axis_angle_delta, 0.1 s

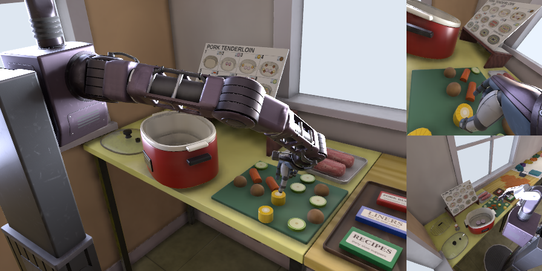R 369 -461 83, -13 24 -96, 86 50 1, 34, tips 13 7 105, 13 71 106, 5 37 63, -8 34 56, -18 33 50. Base. Camera -389 -758 628, 73 54 -43, 56 -82 -8

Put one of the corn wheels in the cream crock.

position: 0.0 0.0 -0.6; gripper: 3.4; thumb: 0.0 0.0 0.0; index: 0.0 0.0 0.0; middle: 0.0 0.0 0.0; ring: 0.0 0.0 0.0; little: 0.0 0.0 -0.1
